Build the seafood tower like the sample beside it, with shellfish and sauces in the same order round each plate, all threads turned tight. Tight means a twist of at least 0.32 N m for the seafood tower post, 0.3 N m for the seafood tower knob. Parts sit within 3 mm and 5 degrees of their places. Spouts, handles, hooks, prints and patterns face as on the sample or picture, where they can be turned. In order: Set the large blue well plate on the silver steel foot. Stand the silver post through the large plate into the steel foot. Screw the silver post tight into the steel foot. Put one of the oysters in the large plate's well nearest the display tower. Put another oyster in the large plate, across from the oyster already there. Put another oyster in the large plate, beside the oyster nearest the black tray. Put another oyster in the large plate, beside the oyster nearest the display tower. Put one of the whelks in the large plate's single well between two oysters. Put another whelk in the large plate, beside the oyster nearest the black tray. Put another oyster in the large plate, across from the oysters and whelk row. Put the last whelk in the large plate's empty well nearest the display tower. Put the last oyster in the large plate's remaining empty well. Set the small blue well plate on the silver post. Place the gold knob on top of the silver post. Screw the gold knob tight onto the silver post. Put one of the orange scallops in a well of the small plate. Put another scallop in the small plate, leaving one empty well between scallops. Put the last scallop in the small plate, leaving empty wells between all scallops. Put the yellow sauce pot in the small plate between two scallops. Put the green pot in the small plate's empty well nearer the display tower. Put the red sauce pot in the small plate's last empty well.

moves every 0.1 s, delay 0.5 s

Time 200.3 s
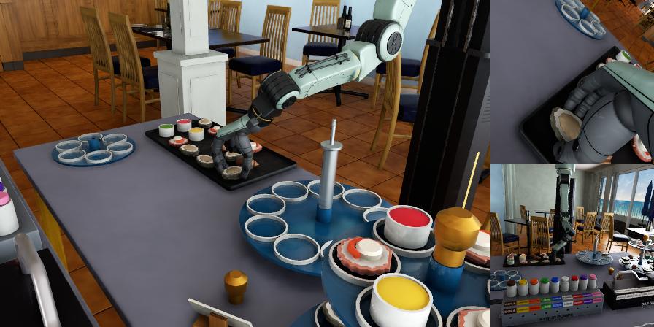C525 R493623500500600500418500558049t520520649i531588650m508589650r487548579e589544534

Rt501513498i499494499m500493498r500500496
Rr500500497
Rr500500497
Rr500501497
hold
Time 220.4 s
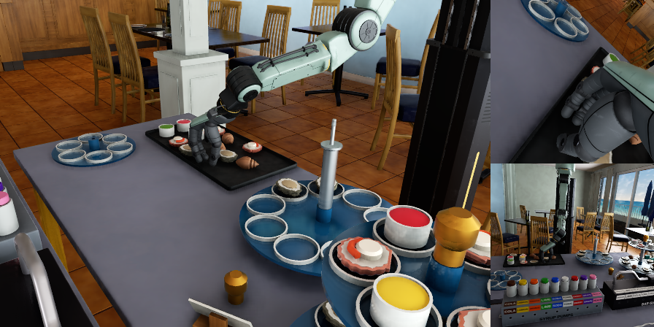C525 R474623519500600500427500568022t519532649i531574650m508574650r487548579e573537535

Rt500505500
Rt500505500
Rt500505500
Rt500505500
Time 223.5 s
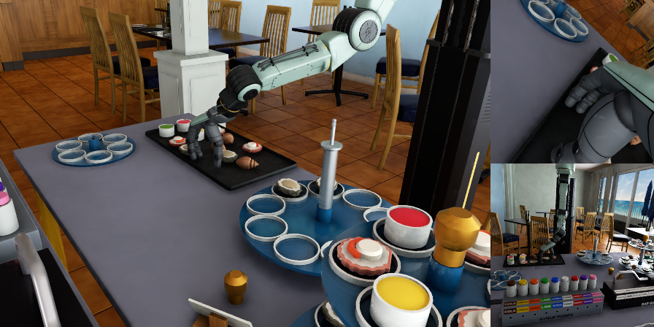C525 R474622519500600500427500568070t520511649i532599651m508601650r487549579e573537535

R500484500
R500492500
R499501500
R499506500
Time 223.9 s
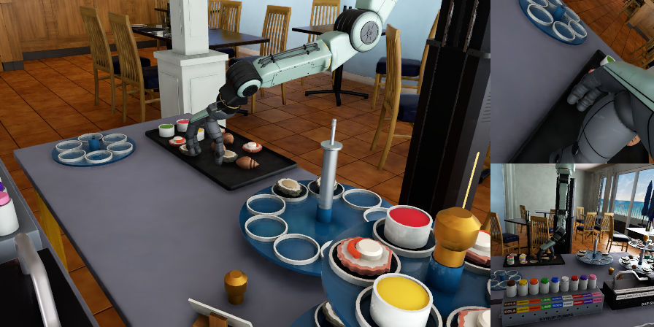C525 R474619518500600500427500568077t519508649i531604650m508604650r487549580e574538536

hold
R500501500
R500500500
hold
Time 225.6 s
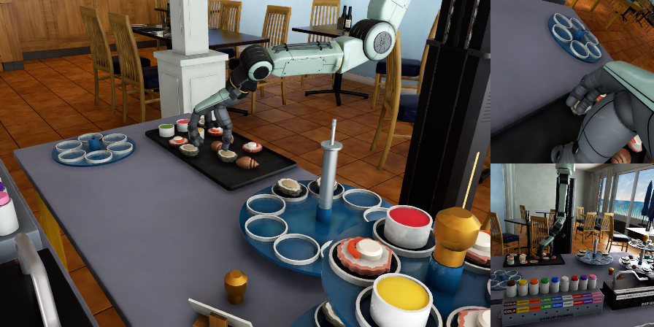C525 R478612522500600500408500539063t520515649i531597650m508598650r487549579e586545544

R507499505500481500500
R507499505500482500500
R508500506500482500500
R507500506500482500500
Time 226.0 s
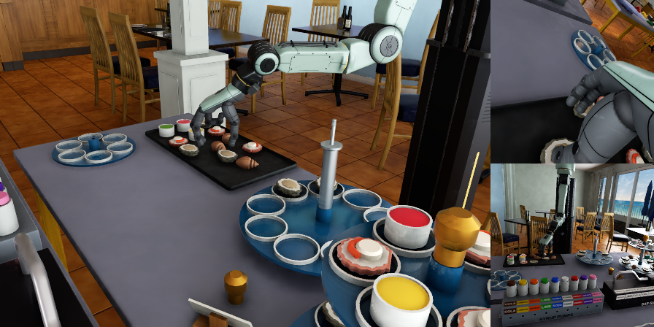C525 R481611524500600500401500511066t519514648i531599650m508599650r487548580e594548549

R507502505500482500500
R507504505500484500500
R505507504500488500500
R502509502500493499500
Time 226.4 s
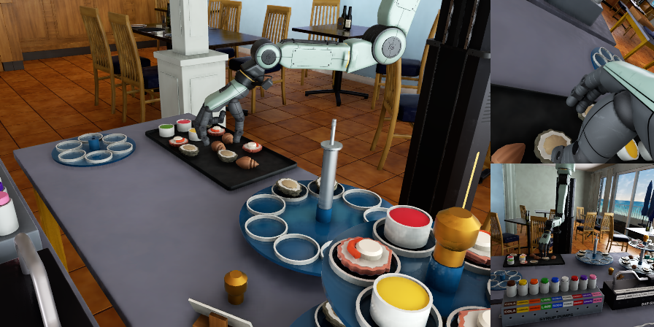C525 R484611526500600500402500482066t519514648i531599650m508599650r487548580e598549553

hold
R500501500
hold
hold
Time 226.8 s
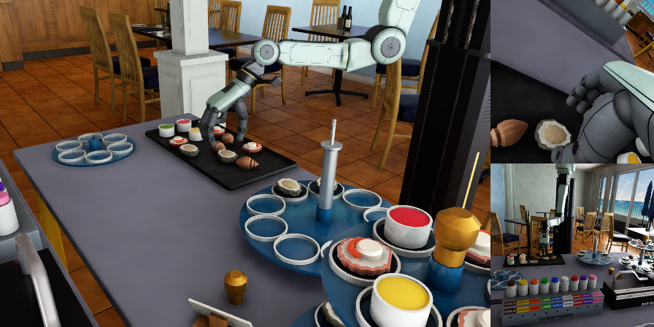C525 R487612529499600500410499457066t519514648i531599650m508599650r487548580e599549555

R500505500500498500500t500504500i500496500m500497500
R500510500500496500500t500506500i500495500m500495500
R500513500500497500500i500495500m500495500
R500516501t500504500i500495500m500495500
R501515501t500503500i500495500m500495500
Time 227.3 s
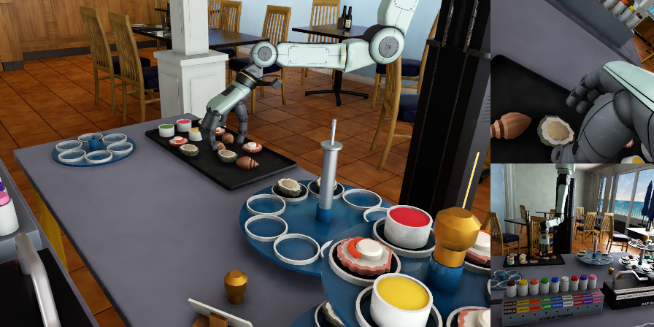C525 R488614529500600500411500454066t519514648i531599650m508599650r487548580e598549555

R501512500t500503500i500495500m500495500
R500507500t500504500i500495500m500495500
Ri500501500m500495500
R500500500t500499500m500495500
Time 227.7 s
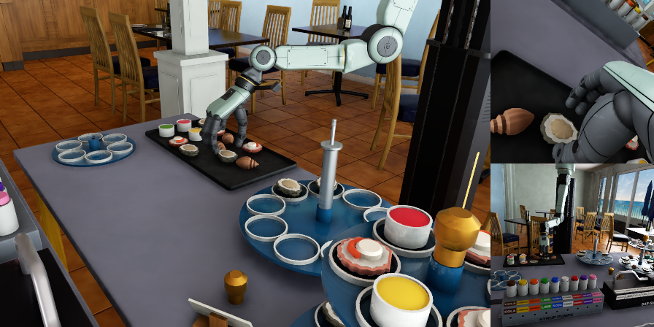C525 R488618529500600500413500450057t520518648i531595650m508595650r487548580e597549555

Rt500502500i500498500m500499500
Rt500507499i500495499m500498499r500500498
Rt500512498i499493499m500497498r500500496
Rm500496498
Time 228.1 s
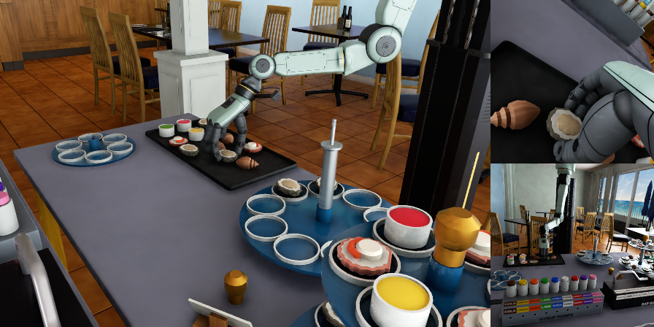C525 R488623529500600500413500450049t520521648i531590650m508590650r487548580e596549555

Rt501511499i499494500m500495499r500500496
Rr500500497
Rr500500497
Rr500501497
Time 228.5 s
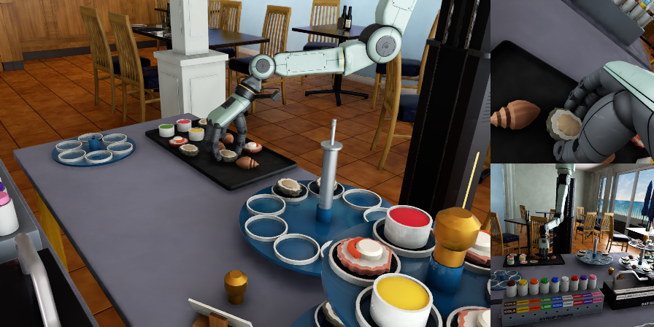C525 R488623529500600500413500450047t520521648i531588650m508587650r487548579e596549555

hold
R500499500r500501497
R500493500
R501485499500499500500r500501497
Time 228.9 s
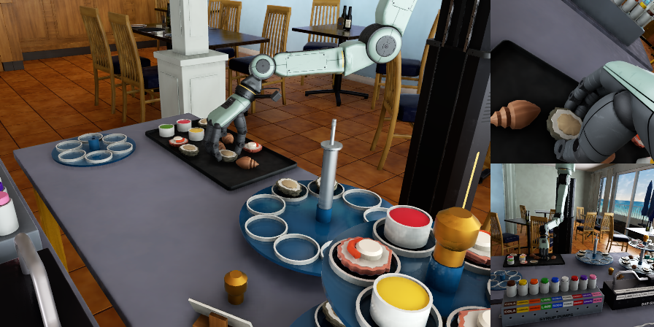C525 R488623529500600500413500450045t519523648i530588650m508587650r487548574e596549555

R505476496
R511469492500498500500
R521469484500495500500r500501499
R530474477500493500500
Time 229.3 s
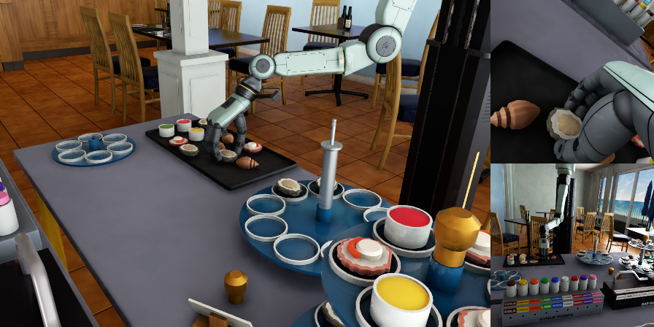C525 R488623529500600500413500450045t520523649i530588650m508587650r487550571e596549555

R536482472500492500500
R539489469500491499500
R541493468500490499500
R541494468499490499500
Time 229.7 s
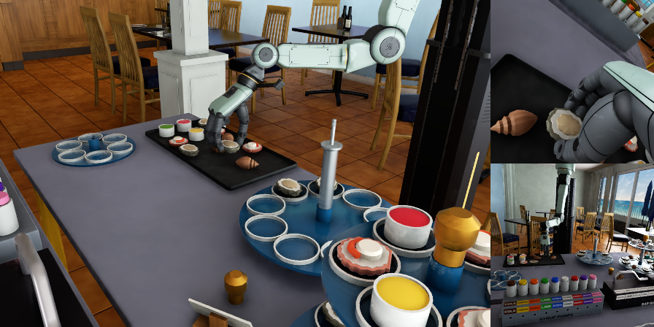C525 R490613527499600500414500449045t520523649i530588650m508587650r487550568e599550555

R540495467499491499500
R539495466499491499500
R539496465500490499500
R538497464500490499500
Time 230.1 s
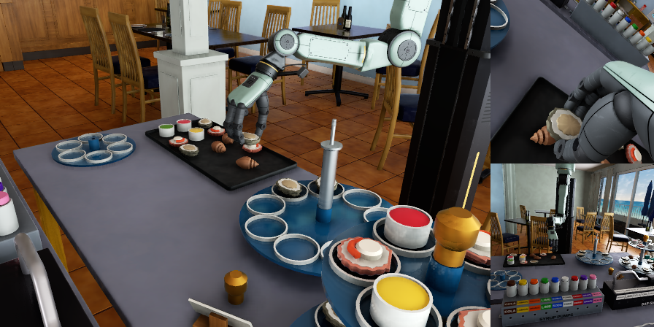C525 R505604515499600501421500439045t520523649i530588650m508587650r487551568e611551555

R536498463499490499500
R534499461499491500500
R533500460499491500500
R532501459499490499500
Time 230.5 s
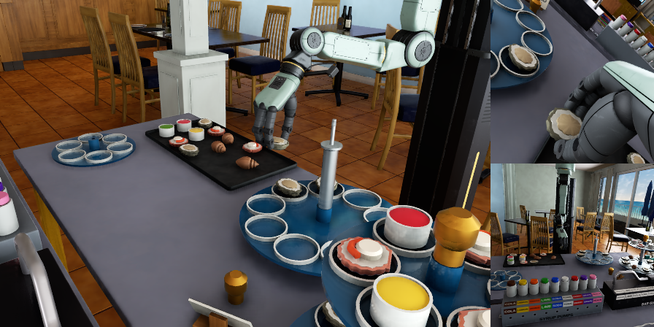C525 R521602503499600500429500430045t520523649i530588650m508587650r487551568e621552557

R530502458499490499500
R529503457499490499500
R528504456499491499500
R527504455499491499500
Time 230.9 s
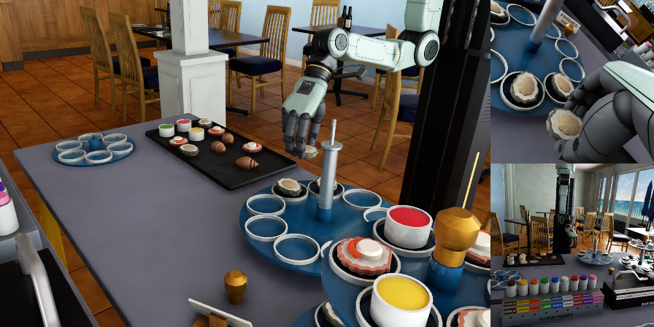C525 R539600485499600501441500419045t520523649i530588650m508587650r487551568e624552559

R526504454499490500500
R525505455499490500500
R524507457499491499500
R523509461499492499500
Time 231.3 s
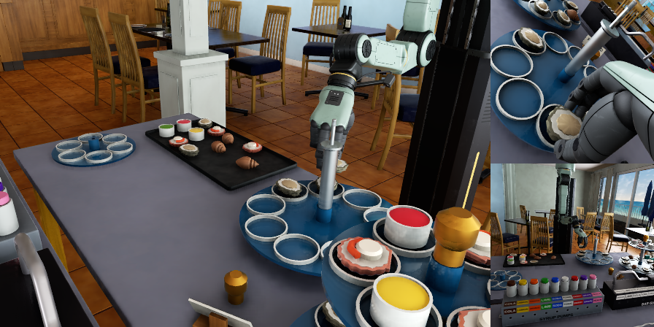C525 R553601466499600501454500411045t520523649i530588650m508587650r487551568e621552557

R518511470499494500500
R511513479499496500500
R505514489
R502512497
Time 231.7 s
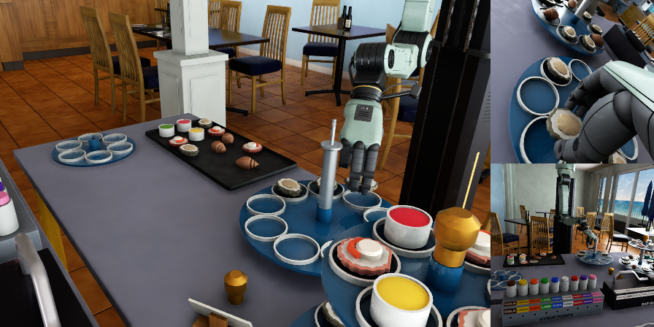C525 R565603446499600501467500405045t520523649i530588650m508587650r487551568e616552549

R500507500
hold
hold
hold
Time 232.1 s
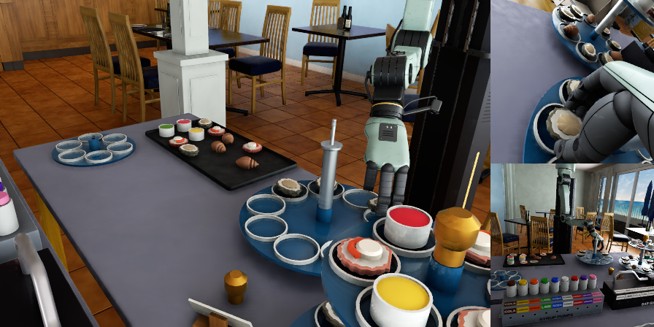C525 R573608433499600501476500403045t520523649i530588650m508587650r487551568e613550540

R499499500t500506499i500497499m500498499
R499499500500499500500t499500500i500499500m500499500
R499499500t500499500i500501500m500501500
hold
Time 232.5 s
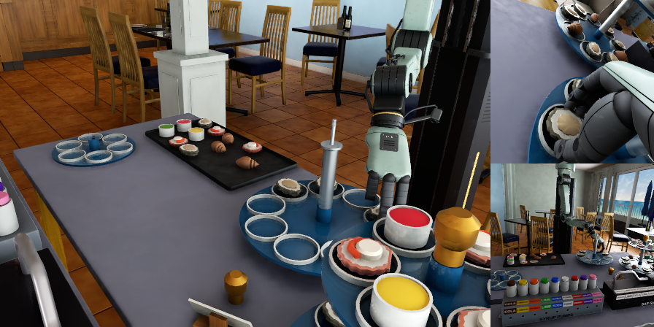C525 R573612432499600500477500403045t520523649i530588650m508587650r487551568e613550540

Rt501500500i500501500m500501500
R500498500t500499500i500502500m500502500
R500492500t500495500i500506500m500505500r500500501
R500486502t500496500m500505500r500498506
R497484508500501500500t500498500i500503500r500499506
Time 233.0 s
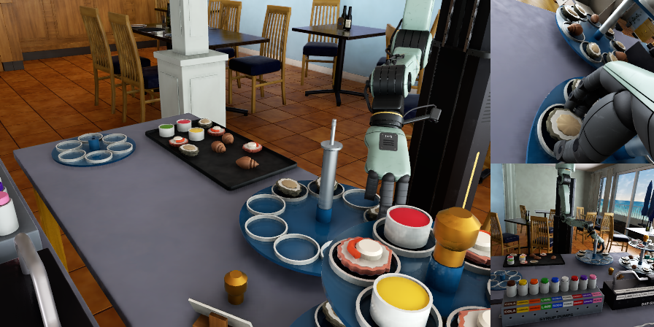C525 R573611432499600500478500403048t519521649i531588650m508587650r487551568e613550540

R491485515500503500500t500501500r500499506
R484487527500505499500r500499506
R479490538500506499500r500499505
R476494544501506500500r500499504
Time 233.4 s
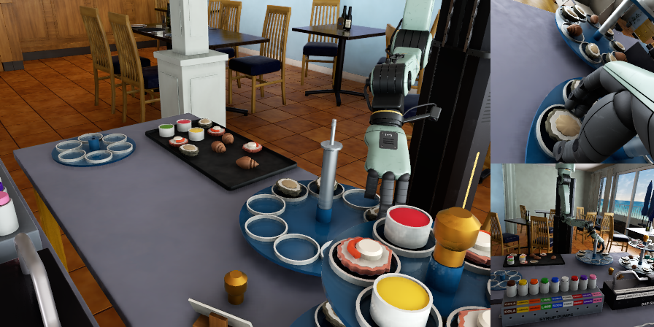C525 R573610432499600500478500403052t520519649i531591650m508590650r487551568e613550540

R473497547501507500500
R473498547500508500500
R473498547501508501500
R472498546501507501500
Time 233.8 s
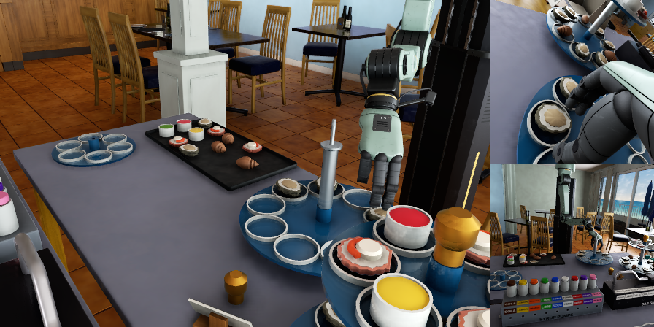C525 R569603439500600499473499404057t520518649i531594650m508594650r487549575e614551544

R471499546501507500500
R470501546501508500500
R469501544501508500500
R468502543501507500500
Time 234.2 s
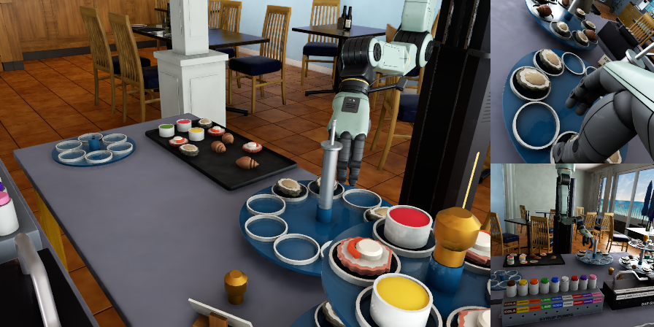C525 R557601459500600499463499407057t520518649i531594650m508594650r487548579e619552555

R466503543501507501500
R465504542501508501500
R464504541501508500500
R462505539501508500500
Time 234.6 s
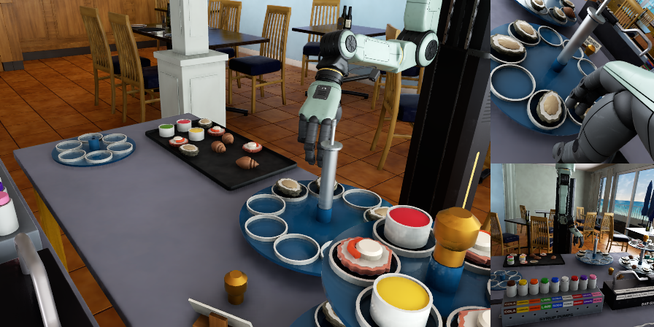C525 R545600480500600499453499412057t520518649i531594650m508594650r487548579e624552559

R461506538502508500500
R460507537501507501500
R460508536501507501500
R460508536501508500500
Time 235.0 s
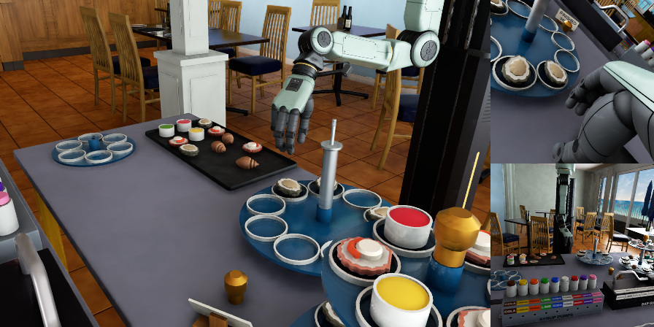C525 R530601499500600499443499418057t520518649i531594650m508594650r487548579e623552558

R459507535501508500500
R459508535501507501500
R460509534501507501500
R464510531501507501500
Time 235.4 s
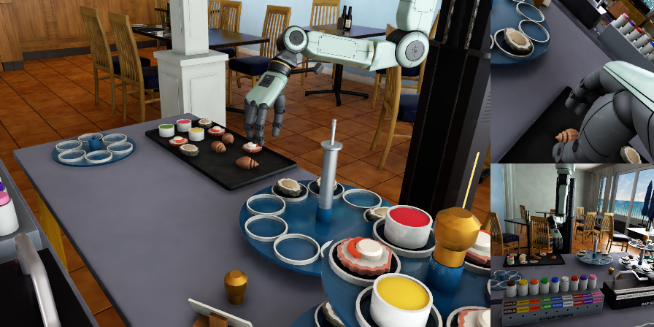C525 R513604516500600499434499425057t520518649i531594650m508594650r487548579e614552556

R469511526501506501500
R479511518501504501500
R488510510
R495506504
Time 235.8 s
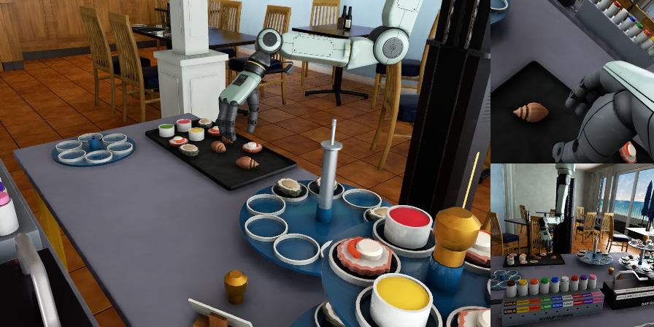C525 R495607532500600499426500433057t520518649i531594650m508594650r487548579e600550557

hold
R501500499500501500500
hold
hold
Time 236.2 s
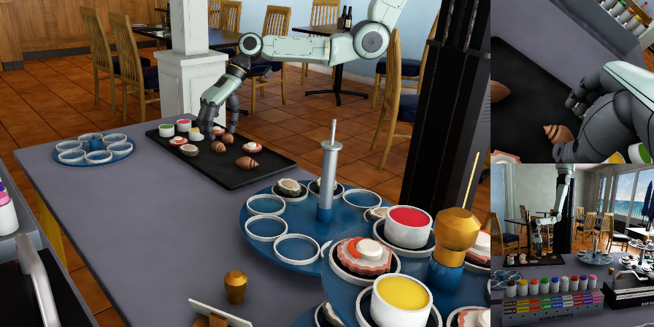C525 R482612543500600499420500439057t520518649i531594650m508594650r487548579e589547560

R500504500t500502500i500498500m500498500
R500508499500501500500t500505500i500495500m500495500
R500510499t500505500i500494500m500495500
R500510500500501500500t500505500i500494500m500495500
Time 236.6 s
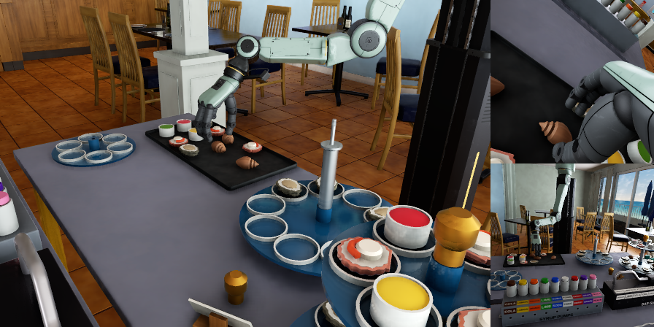C525 R481614544500600500420500440057t520518649i531594650m508594650r487548579e587546560

R501511500t500504500i500494500m500495500
R500511500t500504500i500494500m500495500
R500510500t500504500i500494500m500495500
R500508500t500504500i500493500m500495500
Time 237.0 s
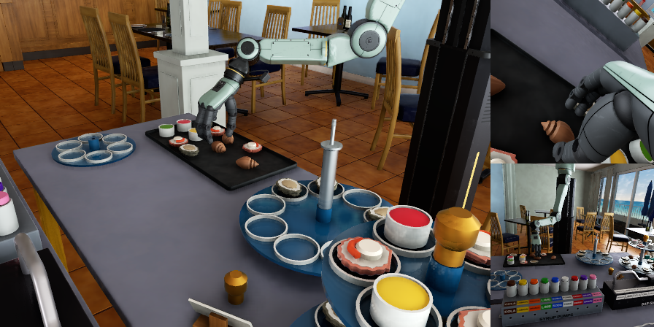C525 R481616544500600500419500441053t520520649i531592650m508592650r487548579e587546560

R500505500t500505500i500493500m500495500
R500501500t500505500i500493500m500495500
Rt499500500i500493500m500498500
Rt500502499i500498499
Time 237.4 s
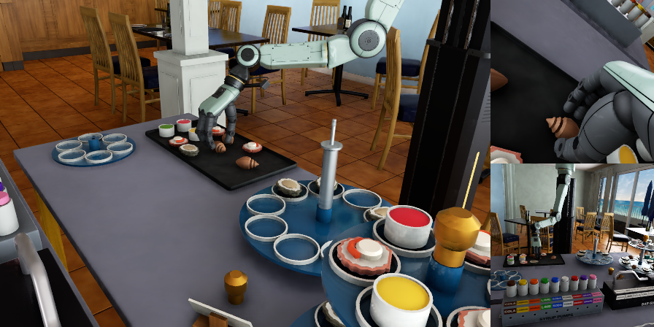C525 R481621544500600500419500442040t520525649i531584650m508585650r487548579e587546560

Rt500507499i500497499m500497499r500500499
Rt501513497i499497498m500496498r500500496
Rt501511498
Ri499495499m500495499r500500496
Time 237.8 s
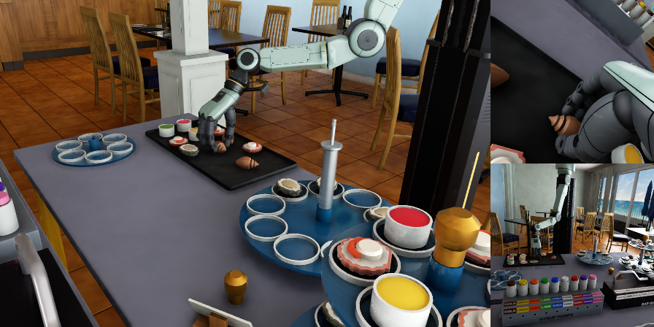C525 R481623544500600499419500442030t520529649i531577651m508580650r487548579e586546560

Rr500500497
Rr500500497
Rm499495498r500501497
hold
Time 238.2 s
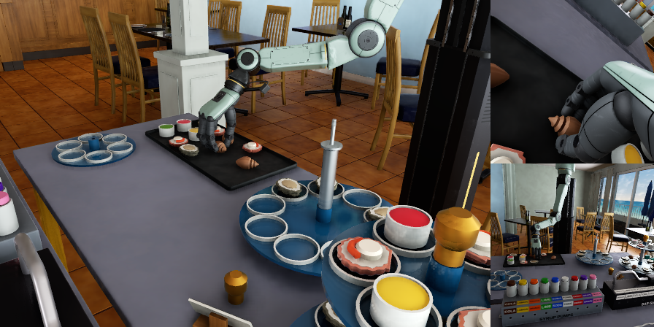C525 R481623544500600500419500442028t520530649i531575650m508579650r487548578e586546560

R500499500t501510498r500501497
R500493500t501511498i499494498r500501497
R502487498500499500500r500501497
R507483492500496500500r500501498
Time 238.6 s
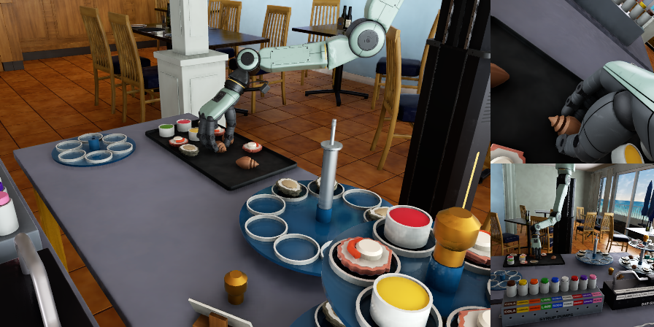C525 R481623544500600500419500442028t520530649i531575651m509579650r487549573e586546560

R514483485500493500500r500502499
R522486476500489500500t501512497m500495498
R529488469500486500500t501513497
R533490465500483500500t501514497i499494498m500494498
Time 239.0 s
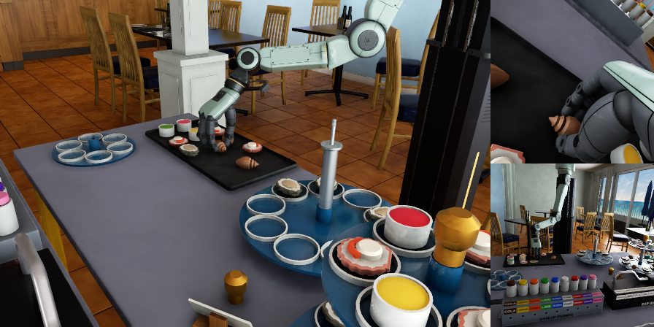C525 R481622544500600500419500442027t520530649i531575650m508579650r487550570e587546560

R536492461500481499500
R537492460500481499500
R537492460499481499500
R537493461499481499500
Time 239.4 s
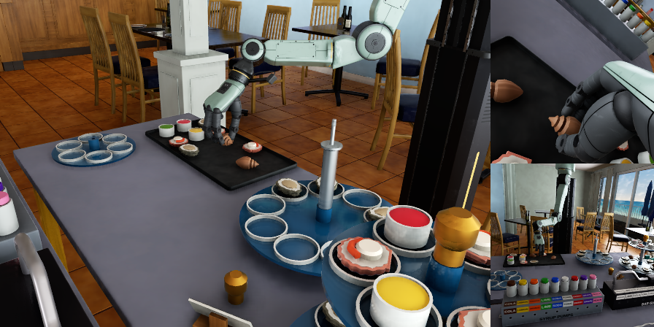C525 R487615537500600500426500433027t520530649i531575650m508579650r487552568e592548559

R536492461499481499500
R536492460499481499500
R536492460499481500500
R537493460499481499500
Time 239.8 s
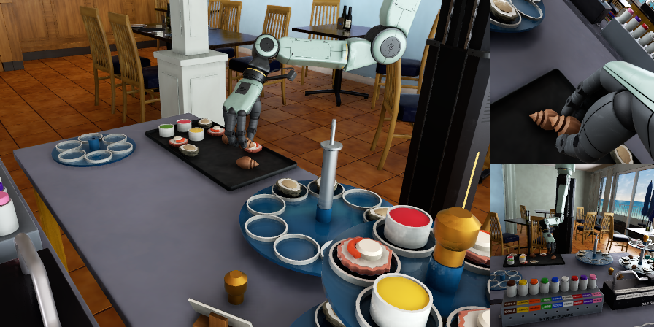C525 R503610521499600501446500416027t520530649i531575650m508579650r487552568e601550556

R537493460500481499500
R536493460500481499500
R537494460499481499500
R537495460499481499500
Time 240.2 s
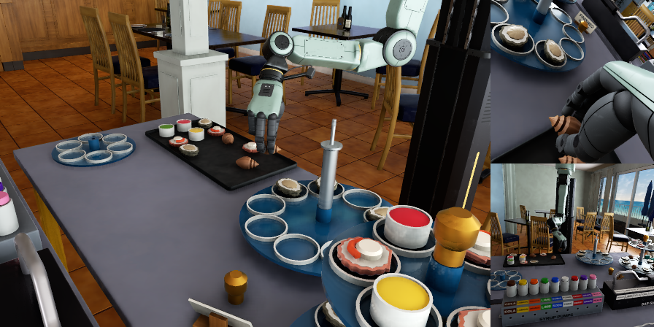C525 R519607503499600500473500404027t520530649i531575650m508579650r487552568e606551554

R536496461499481499500
R536498460499481499500
R536500460499482499500
R534503463499483499500
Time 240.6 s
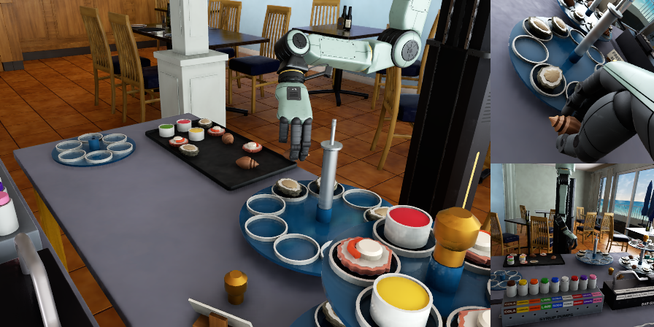C525 R533604488499600501498501400027t520530649i531575650m508579650r487552568e608551551

R531508467499484499500
R523513474499488499500
R515517483499492500500
R508517491499496500500
